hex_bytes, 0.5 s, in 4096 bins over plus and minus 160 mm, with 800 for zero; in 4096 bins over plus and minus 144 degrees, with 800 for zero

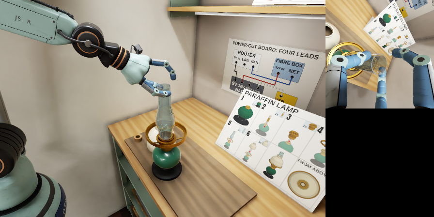R 2 227 533, 74 62 25, 57 -38 -73, 47, tips 0 -28 145, 32 18 147, -21 19 149. Camera 613, -1 50 87, 100 2 0

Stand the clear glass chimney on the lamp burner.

7A47CB846800800800C6F800800800800800800800800800
